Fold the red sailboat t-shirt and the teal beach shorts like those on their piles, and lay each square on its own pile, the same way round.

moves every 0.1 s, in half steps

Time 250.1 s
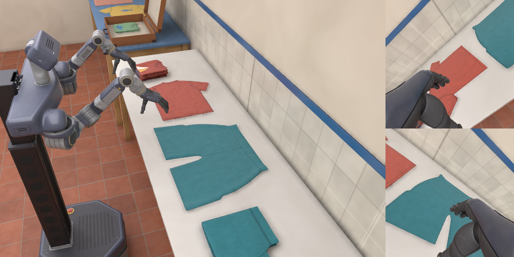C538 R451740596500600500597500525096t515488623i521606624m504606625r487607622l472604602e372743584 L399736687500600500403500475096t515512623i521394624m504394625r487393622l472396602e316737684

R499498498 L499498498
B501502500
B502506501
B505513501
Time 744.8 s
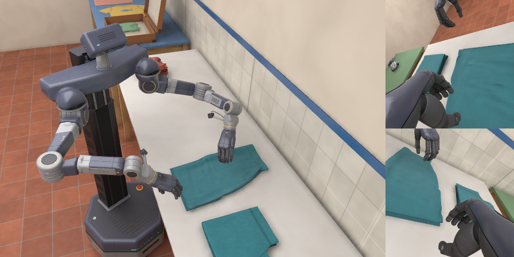C538 R474775494509598515599490505041t515518624i521575625m504575626r487575622l472577609e367724478 L536775550509599494537502593040t515481624i521426625m504426625r488425621l472423610e511742643

R470494499496468493500 L456494493496518507500
R470496499496468493500 L455496495496518507500i500499500m500499500
R472496497496468493500 L456494493494516509500
R472496497496470493500 L458494495496516510500
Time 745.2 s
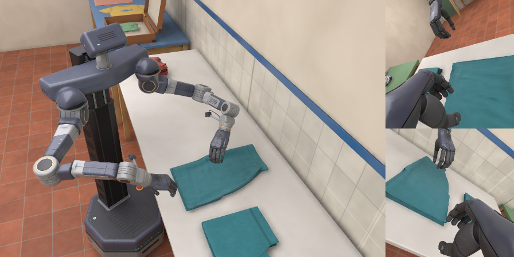C538 R468774493511598515595485529041t515518624i521575625m504575626r487575622l472577609e362731480 L526774548502599490548508587040t515481624i521425625m504425625r488425621l472423610e510744642

R473494499496470493500 L459494493497516508500
R475494497497472494500 L460496495496516507500
R475496497497474494500e497508503 L462496493496516507500e501502490
R476496499497474494500 L463496495497514506500
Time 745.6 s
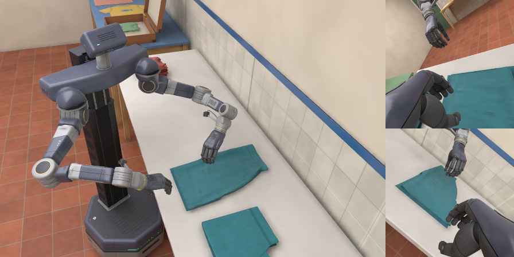C538 R463773493513598515587482546041t515518624i521575625m504575626r487575622l472577609e360735481 L519773546495599487557513581040t515481624i521425625m504425625r488425621l472423610e510745640

R479496499496476496500 L465496496497514506500
R479496499497476494500 L466494495496514507500
R480496500497478494500 L470496496497512506500
R480496500497480497500 L470496496497510506500t500501500l500499500
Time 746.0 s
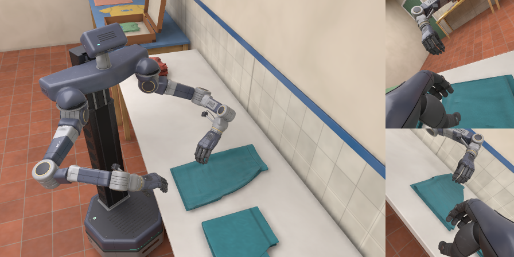C538 R458772492514598515575480563041t515518624i521575625m504575626r487575622l472577609e359737481 L511772545489598486565518574041t515481624i521425625m504425625r488425621l472423610e510747638

R483496500497482497500 L472496497497510506500
R486498500499484496500 L477496497499510504500
R490498501500490497500 L487498499
hold
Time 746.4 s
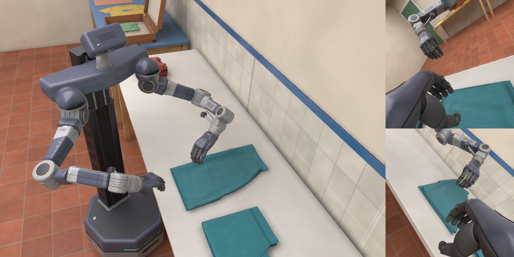C538 R456772492515598515568478570041t515518624i521575625m504575626r487575622l472577609e359738481 L507772544486598485568520570041t514481624i521425625m504425625r488425621l472422610e510748637

hold
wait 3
L501500501
hold
hold
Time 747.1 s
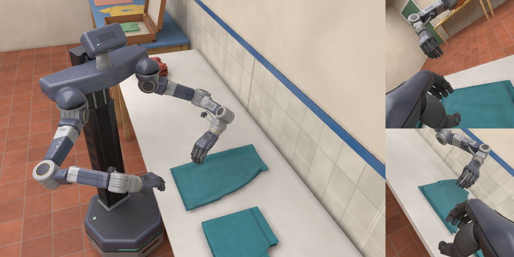C538 R456772492515598515568479570041t515518624i521575625m504575626r487575622l472577609e359738481 L507772544486598485568520570041t514481624i521425625m504425625r488425621l472422610e510748637

hold
B501499502
B502496508
B505491516
B508486525
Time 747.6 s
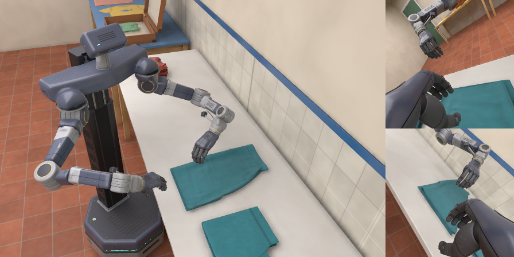C538 R458772492514598516567479572041t515518624i521575625m504575626r487575622l472577609e362738479 L508772545486598485566520572041t514481624i521425625m504425625r488425621l472422610e508748638

B511481534
B513477542
B515473549
B518470556
